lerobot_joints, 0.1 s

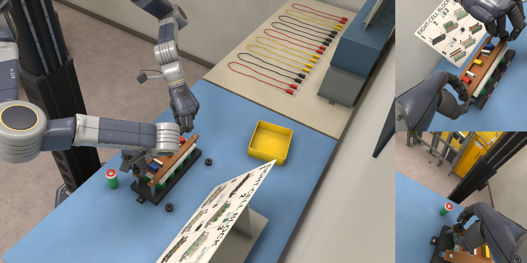R joints 24 77 -108 69 114 -90 -127, 403 -122 113, 1 -1 -100, -98 18 -1, 31, tips 14 24 124, 24 69 126, 6 70 126, -10 42 59, -21 39 54. L joints 67 42 -111 116 19 -65 33, 402 100 112, -1 1 -100, -91 42 1, 31, tips 14 -24 124, 24 -70 125, 7 -70 126, -10 -42 58, -22 -40 53. Torso joints 721. Base. Camera 829 -519 889, -34 59 -73, 83 55 5
{"right_j1.pos": 24.1, "right_j2.pos": 76.8, "right_j3.pos": -108.0, "right_j4.pos": 68.8, "right_j5.pos": 113.7, "right_j6.pos": -90.3, "right_j7.pos": -127.4, "right_grip.pos": 32, "right_thumb_x.pos": 14.2, "right_thumb_y.pos": 24.1, "right_thumb_z.pos": 124.0, "right_index_x.pos": 23.6, "right_index_y.pos": 69.4, "right_index_z.pos": 125.6, "right_middle_x.pos": 6.2, "right_middle_y.pos": 70.4, "right_middle_z.pos": 125.6, "right_ring_x.pos": -9.9, "right_ring_y.pos": 42.2, "right_ring_z.pos": 59.1, "right_little_x.pos": -21.5, "right_little_y.pos": 39.0, "right_little_z.pos": 53.8, "left_j1.pos": 67.1, "left_j2.pos": 41.9, "left_j3.pos": -110.5, "left_j4.pos": 115.6, "left_j5.pos": 19.2, "left_j6.pos": -65.3, "left_j7.pos": 33.2, "left_grip.pos": 32, "left_thumb_x.pos": 14.3, "left_thumb_y.pos": -24.1, "left_thumb_z.pos": 124.2, "left_index_x.pos": 23.8, "left_index_y.pos": -69.9, "left_index_z.pos": 125.5, "left_middle_x.pos": 6.9, "left_middle_y.pos": -69.9, "left_middle_z.pos": 125.5, "left_ring_x.pos": -9.7, "left_ring_y.pos": -41.5, "left_ring_z.pos": 58.1, "left_little_x.pos": -21.8, "left_little_y.pos": -40.4, "left_little_z.pos": 52.8, "t1.pos": 721.2, "forward.pos": 0.0, "left.pos": 0.0, "turn_left.pos": 0.0}

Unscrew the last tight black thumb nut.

{"right_j1.pos": 32.9, "right_j2.pos": 75.0, "right_j3.pos": -106.7, "right_j4.pos": 73.4, "right_j5.pos": 116.0, "right_j6.pos": -81.2, "right_j7.pos": -111.8, "right_grip.pos": 32, "right_thumb_x.pos": 14.6, "right_thumb_y.pos": 24.0, "right_thumb_z.pos": 124.0, "right_index_x.pos": 23.6, "right_index_y.pos": 69.5, "right_index_z.pos": 125.6, "right_middle_x.pos": 6.2, "right_middle_y.pos": 70.1, "right_middle_z.pos": 125.6, "right_ring_x.pos": -9.9, "right_ring_y.pos": 39.2, "right_ring_z.pos": 63.1, "right_little_x.pos": -21.8, "right_little_y.pos": 39.3, "right_little_z.pos": 56.0, "left_j1.pos": 63.9, "left_j2.pos": 56.2, "left_j3.pos": -110.0, "left_j4.pos": 110.7, "left_j5.pos": 46.4, "left_j6.pos": -49.4, "left_j7.pos": 8.2, "left_grip.pos": 32, "left_thumb_x.pos": 15.1, "left_thumb_y.pos": -24.3, "left_thumb_z.pos": 124.3, "left_index_x.pos": 23.6, "left_index_y.pos": -70.6, "left_index_z.pos": 125.5, "left_middle_x.pos": 6.9, "left_middle_y.pos": -69.6, "left_middle_z.pos": 125.5, "left_ring_x.pos": -9.7, "left_ring_y.pos": -40.5, "left_ring_z.pos": 65.1, "left_little_x.pos": -20.8, "left_little_y.pos": -38.4, "left_little_z.pos": 56.8, "t1.pos": 722.5, "forward.pos": -0.1, "left.pos": 0.0, "turn_left.pos": 0.0}
